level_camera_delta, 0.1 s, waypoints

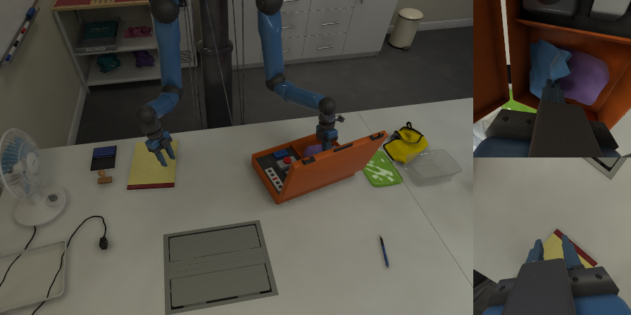R -292 1022 922, 25 95 -18, -58 0 -81, 39. L 404 1085 1028, 12 95 -27, -38 30 88, 4. Base. Camera 1182, 0 74 67, 100 0 0

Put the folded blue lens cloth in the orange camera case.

R500500500501501500500 L484537536501500501501 B500500500
